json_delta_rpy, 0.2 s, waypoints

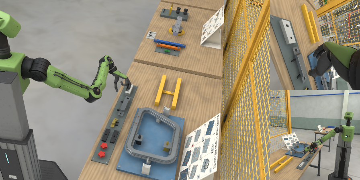R 374 -595 113, -52 -16 -84, 28 -96 2, 54, tips 15 11 124, 24 79 125, 7 79 125, -10 40 66. Base. Camera -1188 -721 1403, 77 2 -63, 9 -99 8

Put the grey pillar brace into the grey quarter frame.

{"arm": {"position": {"x": -25.8, "y": -30.0, "z": -22.1}, "rotation": {"roll": 1.0, "pitch": 1.2, "yaw": -13.5}, "grip": 0.53, "thumb": {"thumb_x": 0.0, "thumb_y": 3.0, "thumb_z": 0.0}, "index": {"index_x": 0.0, "index_y": -1.0, "index_z": 0.0}, "middle": {"middle_x": 0.0, "middle_y": -1.0, "middle_z": 0.0}, "ring": {"ring_x": 0.0, "ring_y": -0.8, "ring_z": 0.5}}}
